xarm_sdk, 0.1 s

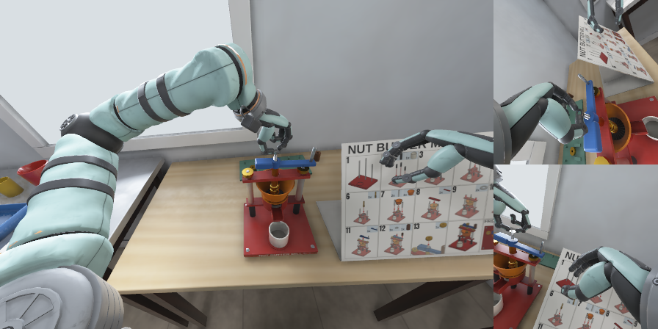R 485 -72 1109, -1 51 -86, 93 32 18, 26, tips 13 20 105, 20 59 105, 6 59 105. L 480 149 1097, 0 0 -100, -85 53 0, 5, tips 15 -26 91, 15 -50 92, 5 -37 56. Base. Head 28 29. Camera 174 43 1323, 66 41 -63, 46 -88 -9
right.set_servo_cartesian([484.9, -72.2, 1108.5, 168.3, -28.5, 114.5])
right.set_gripper_position(278)
right.move_thumb(13.0, 19.7, 104.6)
right.move_index(20.4, 58.7, 105.3)
right.move_middle(5.8, 58.6, 105.2)
left.set_servo_cartesian([480.2, 148.8, 1097.0, 179.8, 0.0, -121.8])
left.set_gripper_position(48)
left.move_thumb(14.6, -26.4, 90.6)
left.move_index(15.1, -49.8, 91.6)
left.move_middle(5.0, -37.4, 55.9)
base.move(0.0, 0.0, 0.0)
head.move(28.0, 29.3)

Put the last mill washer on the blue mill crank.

right.set_servo_cartesian([485.0, -72.2, 1108.5, 168.3, -28.5, 114.5])
right.set_gripper_position(277)
right.move_thumb(13.0, 19.8, 104.6)
right.move_middle(5.8, 58.0, 105.2)
left.set_servo_cartesian([479.7, 147.9, 1094.5, 179.8, 0.0, -121.8])
left.set_gripper_position(15)
left.move_thumb(14.6, -29.0, 89.2)
left.move_index(15.1, -47.8, 90.6)
left.move_middle(5.0, -37.5, 56.3)
base.move(0.0, -0.1, 0.0)
head.move(27.9, 29.3)
